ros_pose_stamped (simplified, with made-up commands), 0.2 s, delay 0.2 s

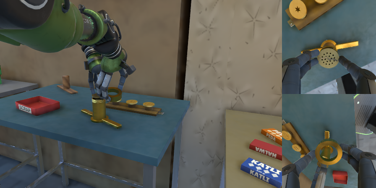R 364 34 148, 12 29 -95, -96 -21 -19, 54, tips 0 -38 145, 12 33 146, -12 34 146. L 384 162 112, 8 1 -100, -18 -98 -2, 45, tips 0 31 145, 12 -31 147, -12 -32 147. Base. Camera -1 -509 328, 65 71 -28, 74 -67 1
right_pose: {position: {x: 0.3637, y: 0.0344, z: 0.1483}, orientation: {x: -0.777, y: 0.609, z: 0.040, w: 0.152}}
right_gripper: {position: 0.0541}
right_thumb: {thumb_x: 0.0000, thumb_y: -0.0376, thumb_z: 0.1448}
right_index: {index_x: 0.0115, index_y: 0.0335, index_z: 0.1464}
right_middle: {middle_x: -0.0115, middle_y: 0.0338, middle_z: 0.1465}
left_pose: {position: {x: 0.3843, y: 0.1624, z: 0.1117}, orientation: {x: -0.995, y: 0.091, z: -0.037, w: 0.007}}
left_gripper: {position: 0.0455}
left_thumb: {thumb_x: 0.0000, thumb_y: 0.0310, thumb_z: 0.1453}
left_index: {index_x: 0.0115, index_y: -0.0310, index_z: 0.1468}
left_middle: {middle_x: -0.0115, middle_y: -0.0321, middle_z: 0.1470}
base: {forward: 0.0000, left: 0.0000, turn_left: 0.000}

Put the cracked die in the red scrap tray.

right_pose: {position: {x: 0.3634, y: 0.0342, z: 0.1490}, orientation: {x: -0.777, y: 0.609, z: 0.040, w: 0.152}}
right_gripper: {position: 0.0390}
right_thumb: {thumb_x: 0.0000, thumb_y: -0.0197, thumb_z: 0.1415}
right_index: {index_x: 0.0115, index_y: 0.0185, index_z: 0.1432}
right_middle: {middle_x: -0.0115, middle_y: 0.0187, middle_z: 0.1434}
left_pose: {position: {x: 0.3843, y: 0.1620, z: 0.1253}, orientation: {x: -0.995, y: 0.091, z: -0.037, w: 0.007}}
left_gripper: {position: 0.0305}
left_thumb: {thumb_x: 0.0000, thumb_y: 0.0154, thumb_z: 0.1414}
left_index: {index_x: 0.0115, index_y: -0.0185, index_z: 0.1437}
left_middle: {middle_x: -0.0115, middle_y: -0.0181, middle_z: 0.1439}
base: {forward: -0.0001, left: 0.0001, turn_left: 0.000}
